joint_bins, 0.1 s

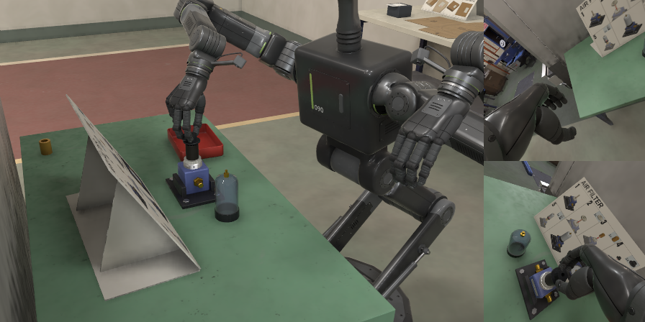R joints 134 36 -109 112 -93 58 -126, 497 -68 160, 0 -1 -100, 90 44 0, 20, tips 15 30 124, 24 65 125, 6 64 125, -10 42 56, -22 41 51. L joints 18 81 44 115 89 -108 19, 350 457 242, 0 0 -100, -100 0 0, 52, tips 15 -13 124, 21 -80 125, 4 -80 125, -12 -81 122, -28 -83 109. Torso joints 184. Base. Camera 1032 918 652, -51 -73 -45, -82 57 0

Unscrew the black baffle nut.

131 125 125 130 120 133 150 51 128 126 128 128 130 128 127 129 128 128 128 128 128 128 128 128 128 128 128 128 128 128 139 128 128 128 128 128 128 128 128 128 128 128 128 128 128 128 128 128 128 128
